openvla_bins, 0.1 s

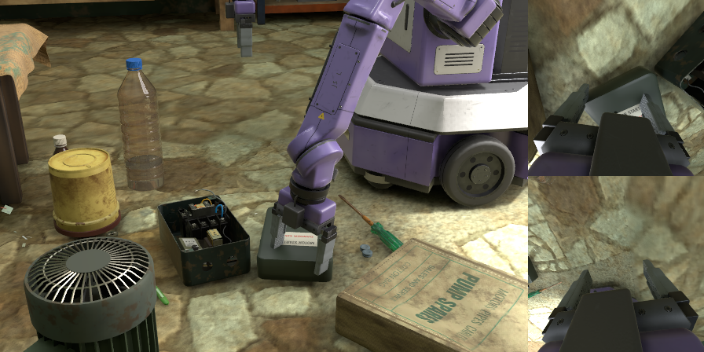R -51 -334 1637, 1 91 41, -12 -41 90, 94. L 64 141 1155, -10 87 48, -74 -39 55, 94. Camera 661, -1 -91 -42

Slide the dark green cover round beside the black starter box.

128 128 128 128 128 128 255 129 127 131 128 123 125 254
